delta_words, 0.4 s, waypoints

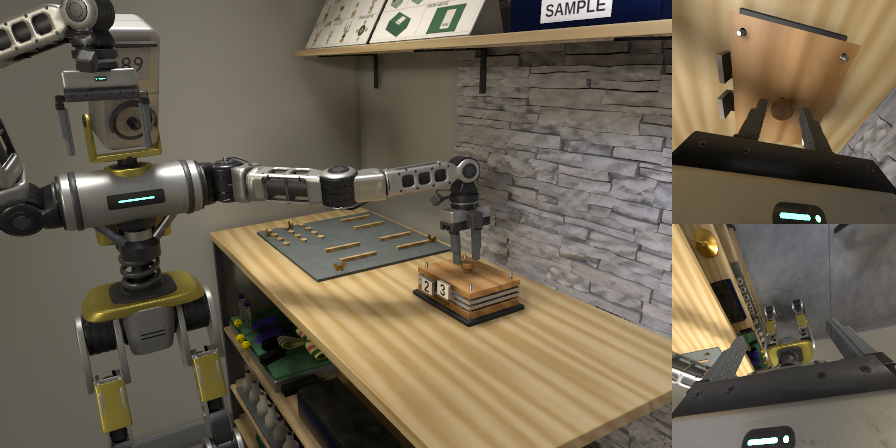R -386 120 897, 0 100 0, -89 0 -46, 110. L 294 458 1188, 5 99 -9, 90 -1 44, 46. Base. Camera 571, -1 29 96, 100 4 0

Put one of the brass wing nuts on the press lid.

R left 1 L left 9 up 16 away 106 tipaway 7 cw 20 tipright 5 B500500500
